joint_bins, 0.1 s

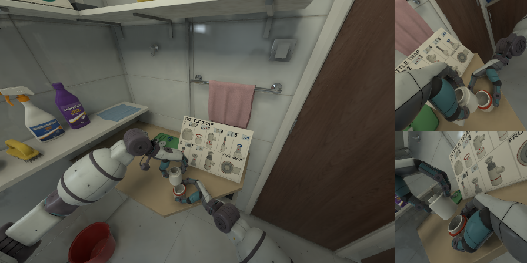R joints 34 25 -45 109 -142 22 -115, 573 150 26, -3 95 -31, 100 3 0, 58, tips 23 18 153, 31 96 154, 6 97 154. L joints 50 47 -26 122 63 -77 -9, 608 178 133, 1 0 -100, -60 80 0, 55, tips 21 -18 153, 34 -93 154, 9 -94 154. Torso joints 464. Base. Camera 211 12 661, 81 11 -57, 14 -99 0

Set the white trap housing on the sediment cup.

128 128 128 128 128 128 128 93 128 128 128 128 128 128 128 128 128 124 127 128 134 122 127 136 87 128 128 128 128 128 128 128 128 128 128 128 128 128
